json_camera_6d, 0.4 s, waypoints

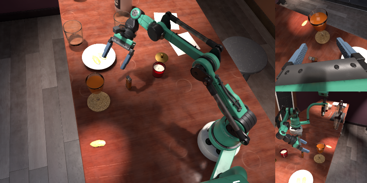R -86 -114 822, -48 84 23, -80 -53 26, 76. Camera 810, 6 -52 -85
{"arm": {"position": [-0.086, -0.114, 0.822], "rotation": [-0.347, 0.062, -0.936, -0.805, -0.532, 0.264], "gripper": 0.076}}

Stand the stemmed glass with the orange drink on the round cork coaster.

{"done": true}
